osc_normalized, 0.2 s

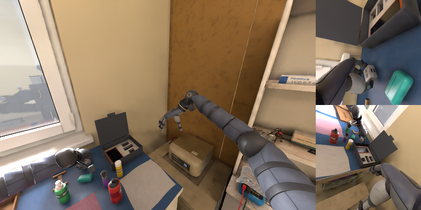R 655 -201 971, 0 0 -100, 31 95 0, 96, tips 15 -12 123, 21 106 124, 4 106 125, -13 107 122, -28 104 102. L 650 304 805, 17 44 -88, -95 31 -3, 11, tips 16 -41 124, 22 -101 125, 5 -33 74, -8 -27 70, -18 -29 91. Base. Camera 142 -19 1306, 93 -19 -33, -20 -98 0

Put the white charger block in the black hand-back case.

[0.000, 0.000, 0.000, 0.000, 0.000, 0.000, -1.00, 0.000, 0.000, 0.000, 0.000, 0.000, 0.000, 0.000, 0.000, 0.000, 0.000, 0.000, 0.000, 0.000, 0.000, 0.000, 0.000, 0.000, 0.000, 0.000, 0.000, 0.000, 0.88, 0.000, -0.035, -0.014, -0.006, -0.002, -0.001, 0.005, -0.010, -0.015, -0.001, -0.008, -0.015, 0.001, 0.005, -0.012, 0.000, 0.000, 0.000]
